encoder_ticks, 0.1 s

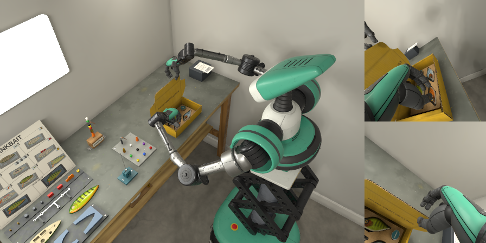R joints 94 15 -64 66 49 -85 43, 669 -50 255, 0 -1 -100, 100 1 0, 24, tips 15 28 124, 23 66 125, 6 67 125, -10 40 66, -22 39 60. L joints 52 31 -37 80 92 -74 -54, 551 82 77, -1 -28 -96, -18 94 -28, 12, tips 15 -33 125, 23 -60 125, 6 -60 125, -10 -40 66, -21 -39 60. Torso joints 244. Base. Camera -160 891 1230, 44 -53 -73, -79 -61 -4
3114,2223,1320,2802,2611,1082,2538,24,15,28,124,23,66,125,6,67,125,-10,40,66,-22,39,60,2644,2405,1625,2961,3096,1212,1436,12,15,-33,125,23,-60,125,6,-60,125,-10,-40,66,-21,-39,60,244,0,0,2048

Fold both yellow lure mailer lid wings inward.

3090,2236,1316,2827,2598,1094,2552,24,15,28,124,23,67,125,6,67,125,-10,40,65,-22,39,60,2622,2405,1625,2961,3093,1225,1419,12,15,-33,125,23,-61,126,6,-60,126,-10,-40,67,-21,-39,59,244,0,0,2048
